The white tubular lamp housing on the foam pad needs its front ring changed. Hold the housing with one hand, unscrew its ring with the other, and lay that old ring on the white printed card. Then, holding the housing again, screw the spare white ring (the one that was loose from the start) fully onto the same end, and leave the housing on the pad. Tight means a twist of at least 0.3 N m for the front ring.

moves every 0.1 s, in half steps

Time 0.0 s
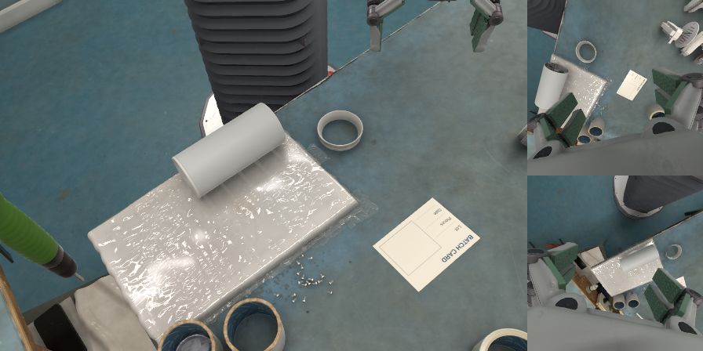C557 R427584400501600500599499486112e359546473 L542606368500600500599500485112e604565447

R498498502 L498496502
R502504500500502500500
R508516497500506500500
R519536489500514500500 L500498504
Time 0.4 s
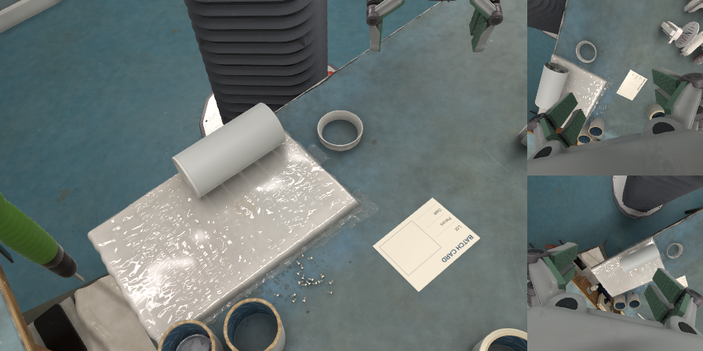C557 R428587399501600500599499483112e360546473 L541606368500600500599500485112e604565446

R529558482500520500500
R538574477500526500500e524506466
R540584473498530500500e529506464
R542584471498530500500e533508460
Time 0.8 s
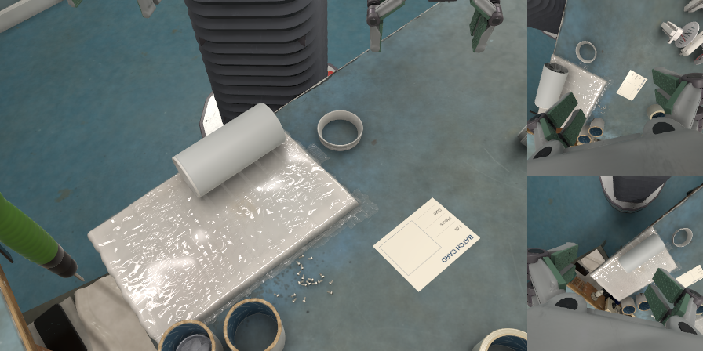C557 R435601395501600500594500467112e364547467 L542606368500600500599500485112e604565446

R544586471498530500500e535512454
R544586471498530500500e537516453
R542586471498532498500e539518453
R542586471498532498500e543520455
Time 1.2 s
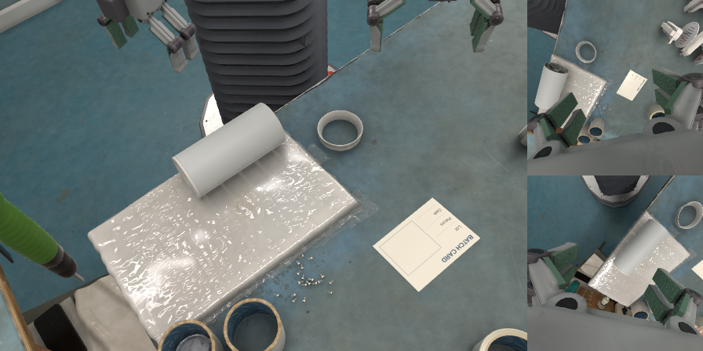C557 R446622387501600500583500444112e372549457 L542606369500600500599500485112e604565447

R542584471498530500500 L498496502
R542586471498530500500
R542584469498530500500
R542582471498530500500e553530456
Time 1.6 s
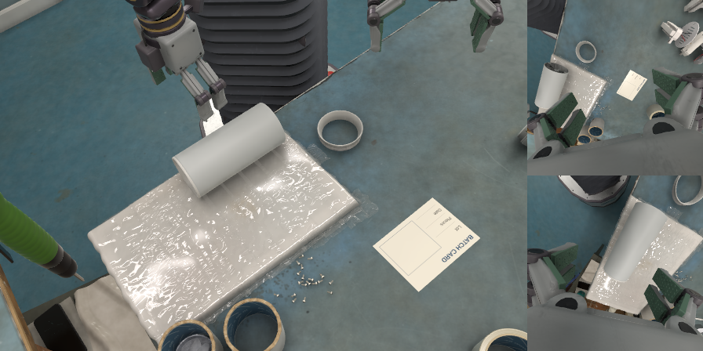C557 R454638381500600500571500430112e382555448 L542606368500600500599500485112e604565446

R540576475498528500500e555530460
R531562480498522500500e544528467
R521542485498516500500
R511518493
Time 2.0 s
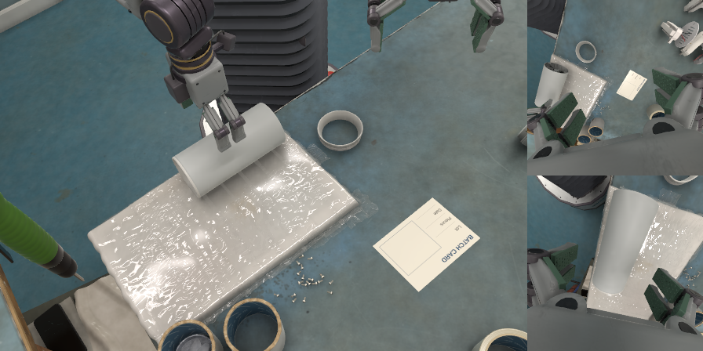C557 R461652377499600501558501419112e391559441 L542606368500600500599500485112e604565446

R502506498
hold
R498496502
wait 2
R498496504
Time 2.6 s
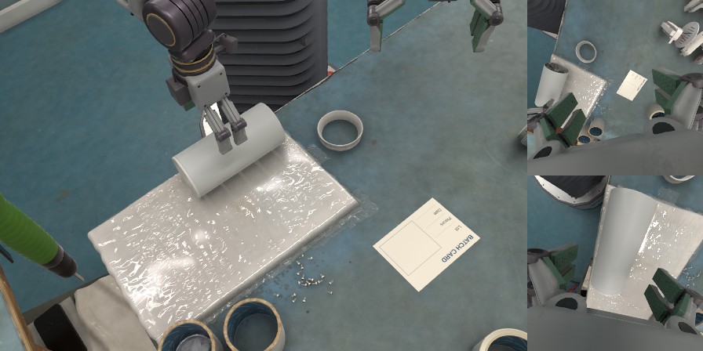C557 R462653376500600500558500418112e392560441 L542606368500600500599500485112e604565447

R496494504
R496494504
R498494504
hold
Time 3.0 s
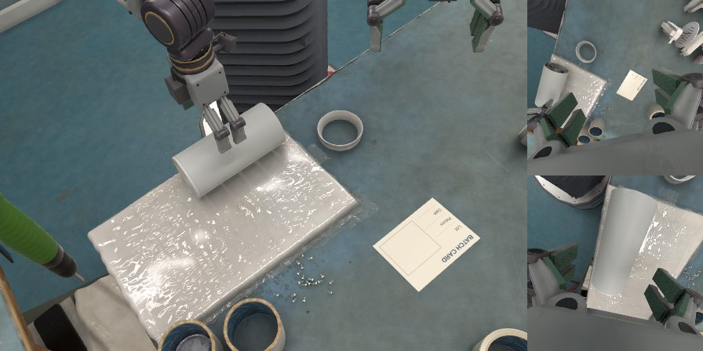C557 R462652377500600500558500418112e391560441 L542606368500600500599500485112e604565446

hold
R500514502
R500534500
R500560498
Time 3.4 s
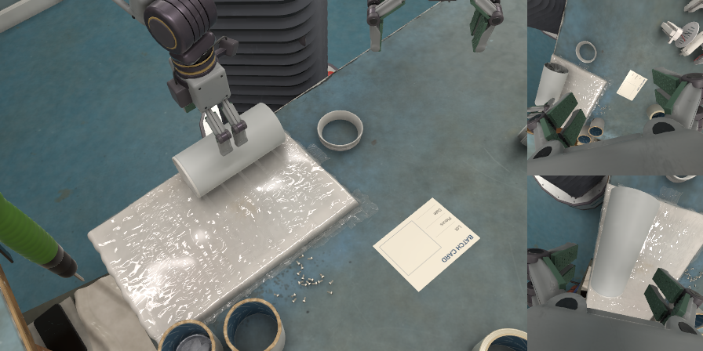C557 R462654377500600500558500418112e392561440 L542606369500600500599500485112e604565446

R500576496500502498500
R500580498e516540479
R500570500
R500550504
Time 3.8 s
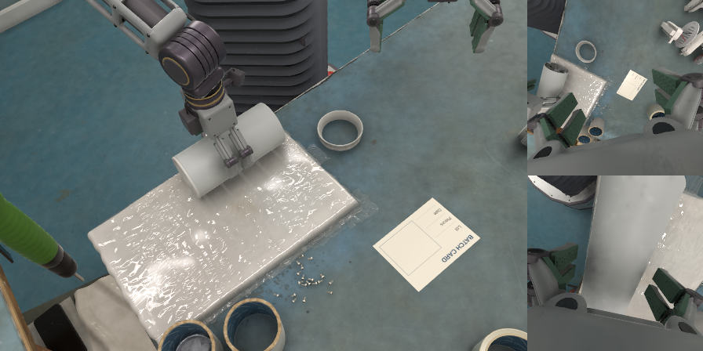C557 R462672376500600501557500418112e394569436 L542606368500600500599500485112e604565446

R498532504
R498512502
R498502502
hold
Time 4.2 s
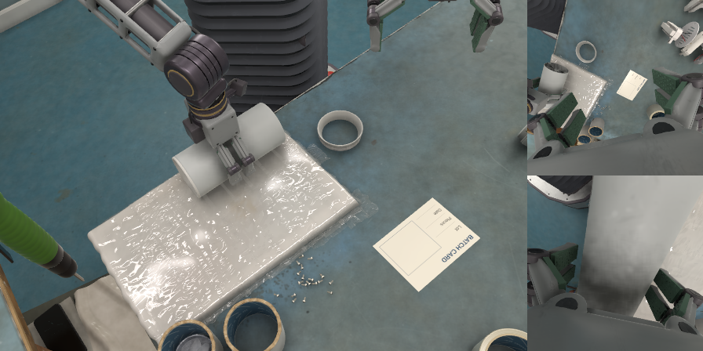C557 R462676376500600500557500418112e395571435 L542606368500600500599500485112e604565447

R498498504500500500460
R498496502500500500460
R498496502500500500460
R500496502500500500460
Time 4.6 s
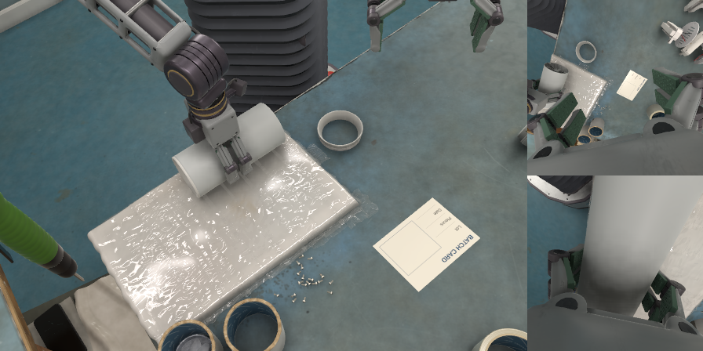C557 R462676376500600500557500418089e395571435 L542606368500600500599500485112e604565447

R500498502500500500490
R500498502500500500490
R500498502500500500490
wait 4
R498486502498498500500
